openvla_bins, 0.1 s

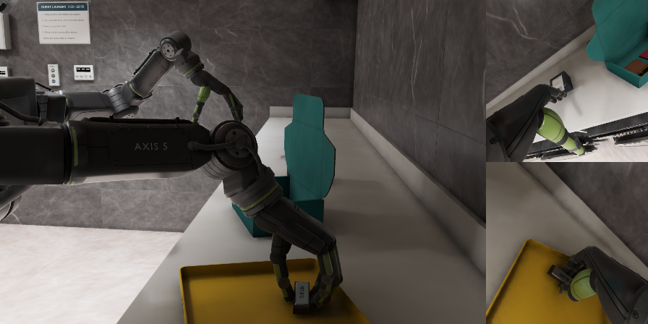R 81 177 660, -1 98 18, 100 3 -7, 19, tips 15 29 125, 21 63 126, 4 63 126, -12 62 122, -28 64 109. L -71 -107 1284, -1 98 19, -100 1 -8, 96, tips 15 12 123, 21 -106 124, 4 -106 125, -13 -107 122, -28 -104 102. Base. Camera 319, 1 -98 -19

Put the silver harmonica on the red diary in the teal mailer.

128 128 128 128 128 128 7 128 132 126 128 126 127 128 127 127 128 128 128 128 128 128 128 128 128 128 128 128 255 128 128 128 128 128 128 128 128 128 128 128 128 128 128 128 128 128 128
